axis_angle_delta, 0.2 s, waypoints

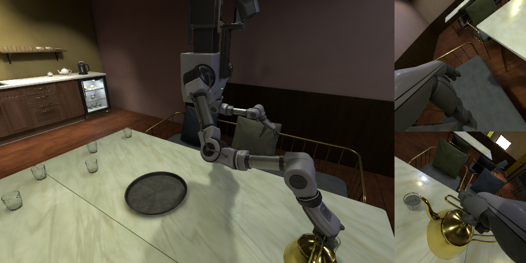R 577 -532 251, -10 11 -99, 96 -24 -12, 0, tips 54 100 78, 21 38 67, 5 44 77, -11 37 61, -29 51 77. L 379 369 149, 0 0 -100, -100 0 0, 96, tips 15 12 123, 26 -105 124, 5 -106 125, -16 -106 122, -40 -102 103. Base. Camera 401 -1075 792, -35 84 -41, 92 39 1

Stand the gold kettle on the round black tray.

right position: 0.0 -0.1 0.3; rotation: -0.96 -0.27 -0.11 0.3; thumb: 0.0 0.0 0.0; index: 0.0 0.1 -0.2; middle: 0.0 0.1 -0.2; ring: 0.0 0.0 -0.1; little: 0.0 0.0 0.0
left position: 0.0 -0.1 0.0; rotation: -0.96 -0.27 -0.02 0.1
base: -2.1 3.2 -4.6
